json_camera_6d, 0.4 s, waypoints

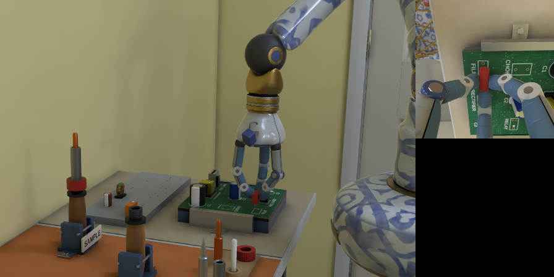R 92 97 1237, -4 98 18, -67 -17 72, 8, tips 0 -14 147, 9 7 147, -9 5 146. Base. Camera 455, 2 -97 -24
{"arm": {"position": [0.092, 0.097, 1.237], "rotation": [-0.740, 0.092, -0.666, -0.671, -0.166, 0.723], "gripper": 0.008, "thumb": [0.000, -0.014, 0.147], "index": [0.009, 0.007, 0.147], "middle": [-0.009, 0.005, 0.146]}, "base": [0.000, 0.000, 0.000]}

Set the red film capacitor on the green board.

{"arm": {"position": [0.094, 0.104, 1.237], "rotation": [-0.731, 0.095, -0.676, -0.681, -0.164, 0.714], "gripper": 0.000, "thumb": [0.000, -0.006, 0.143], "index": [-0.001, -0.002, 0.140], "middle": [-0.002, 0.003, 0.141]}, "base": [0.000, 0.000, 0.000]}
